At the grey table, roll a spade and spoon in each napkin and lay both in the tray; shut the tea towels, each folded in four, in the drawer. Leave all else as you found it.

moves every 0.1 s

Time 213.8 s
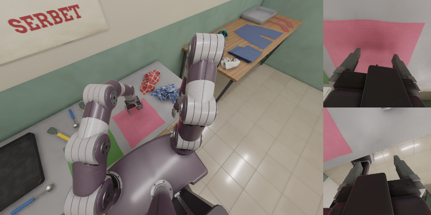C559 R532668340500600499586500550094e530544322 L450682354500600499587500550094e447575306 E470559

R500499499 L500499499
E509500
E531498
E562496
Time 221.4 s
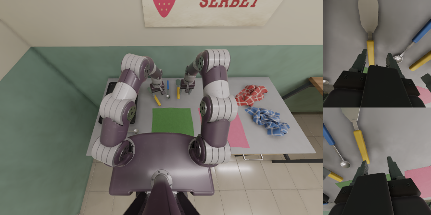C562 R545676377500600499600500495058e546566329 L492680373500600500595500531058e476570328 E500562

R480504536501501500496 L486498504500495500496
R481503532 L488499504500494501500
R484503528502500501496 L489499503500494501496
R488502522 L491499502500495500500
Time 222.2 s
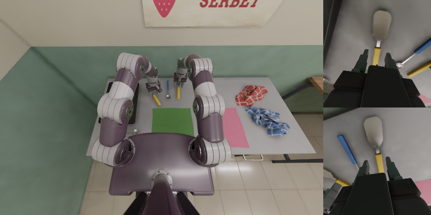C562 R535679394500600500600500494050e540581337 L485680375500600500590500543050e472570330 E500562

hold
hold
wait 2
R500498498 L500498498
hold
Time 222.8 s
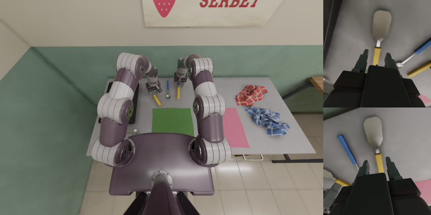C562 R535679394500600500600500494050e540581337 L485679375500600500590500543050e472570330 E500562

hold
hold
R500503498500500500497 L500503498500500500497
R500508497 L501507497500500500496
R501511497 L501510497501499500500
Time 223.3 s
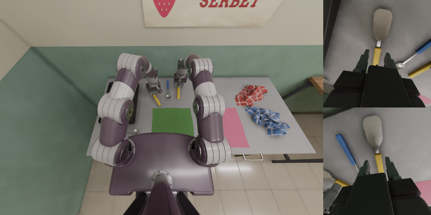C562 R535680394500600500600500494047e540582338 L485681374500600499590500543046e472571330 E500562

R501512497500500500497 L501511497
R501512496 L501511496
R501511496 L501511496500499500496
R501509497 L501508496
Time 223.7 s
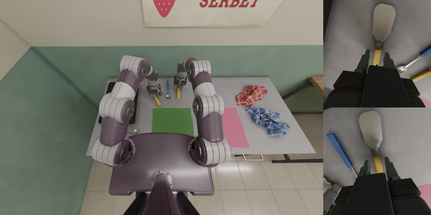C562 R536686392500600500600500494044e540585338 L486686373500600500590500544042e473574331 E500562

R500506498 L501505498
L500502499
R500499499501500500497
R500498499501500500497
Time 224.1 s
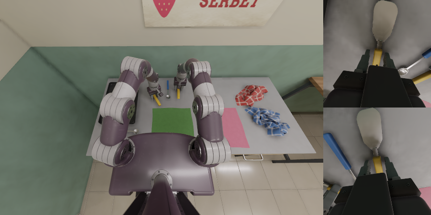C562 R536688392500600500600500494041e540586339 L486688373500600500590500544042e473575331 E500562

R500499499500500500460 L500499499500500500460
L500499499500500500460
L500499499500500500466
hold
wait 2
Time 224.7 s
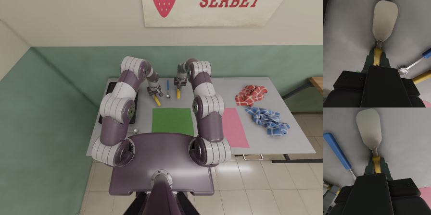C562 R536688392500600500600500494021e541585339 L486688373500600500590500544021e473575332 E500562

R502493498500503500500 L500492498500503500500
R504486496500506500500 L500485497500507500500
R506479493500507500500 L501480495500509500500
R508477492500507500500 L501478493500509500500
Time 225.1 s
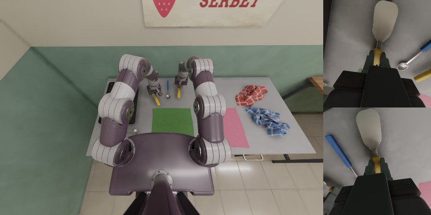C562 R538683391500600501599500487021e541580337 L486683372500600500593500536021e473571329 E500562

R510481491500507500500 L501481492500509500500
R511486490499507500500 L501487492500510500500
R512492489499509500500 L502493492500513500500
R513497488500511500500 L504497490500516500500
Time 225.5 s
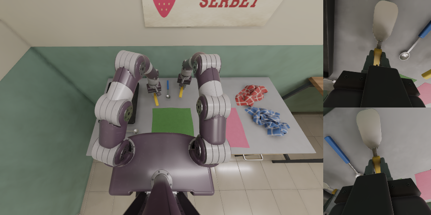C562 R542677387500600500597500475021e544574334 L487677369500600500598500520021e473566326 E500562

R516499484500513500500 L505499488500517500500
R518499481500513500500 L506499486499517500500
R521499479500513500500 L508499484499517500500
R523499477500513500500 L509500482500517500500
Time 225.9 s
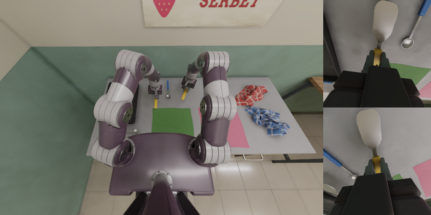C562 R550677379500600500590500456021e549569331 L490677363500600500600500494021e475564324 E500562

R525499475500513500500 L510499482500517500500
R526499474499513500500 L511499480500517500500
R528500472499513499500 L512500478500518500500
R528500471500513499500 L513500478500518500500
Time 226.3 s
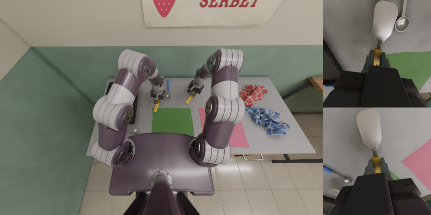C562 R562677368500600500579500439021e556564327 L495677355500600500595500467021e478561320 E500562

R529500469500513500500 L514500478500517500500
R529499469500513500500 L514500477499517500500
R530499468499513499500 L514499477500518500500
R530500468499513499500 L514499477500518499500
